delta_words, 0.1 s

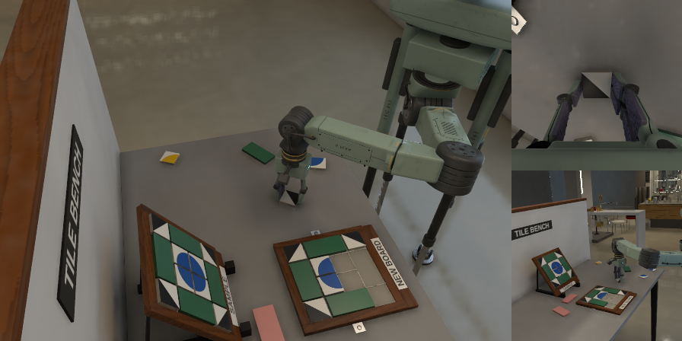R 100 863 816, 0 100 0, -92 0 40, 47. Base. Camera 885, 0 69 73, 100 0 0

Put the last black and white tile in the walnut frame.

R up 4 tipaway 0 close 7 B500500500
